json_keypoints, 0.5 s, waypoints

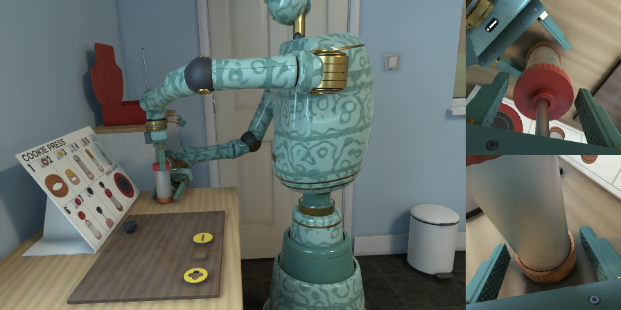R 533 -9 17, 35 81 -46, 92 -40 -2, 76. L 533 -9 134, -1 -1 -100, -19 98 -1, 72. Base. Camera 373 1099 431, -7 -97 -25, -99 9 -5
{"right": {"points": [490.9, -106.9, 72.4, 488.9, 10.3, 17.8, 577.1, -28.6, 16.2]}, "left": {"points": [533.6, -8.5, 254.3, 523.9, 36.0, 134.1, 541.2, -54.7, 134.6]}, "base": [0.0, 0.0, 0.000]}

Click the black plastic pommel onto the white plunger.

{"right": {"points": [481.7, -129.0, 86.3, 479.3, -11.7, 31.9, 567.5, -50.3, 30.2]}, "left": {"points": [537.1, 7.9, 311.9, 505.1, 39.9, 191.6, 562.5, -32.4, 192.5]}, "base": [-0.2, 0.2, 0.000]}
